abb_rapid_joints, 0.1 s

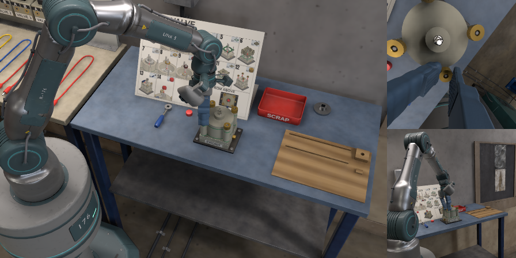R joints -43 26 99 -12 61 -148, 443 324 111, 7 -20 -98, 30 -93 21, 18. Torso joints 110. Base. Camera 730 -507 1055, -24 62 -75, 94 35 -1
MoveAbsJ [-43.2,25.6,99.0,-12.5,61.0,-148.3], vmax, fine, tool0;
g_MoveTo 18.5;
Set_torso [110.1];
Set_base [0.0,0.0,0.0];

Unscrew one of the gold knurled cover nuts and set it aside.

MoveAbsJ [-43.5,24.9,100.1,-13.6,58.8,-157.0], vmax, fine, tool0;
g_MoveTo 0.4;
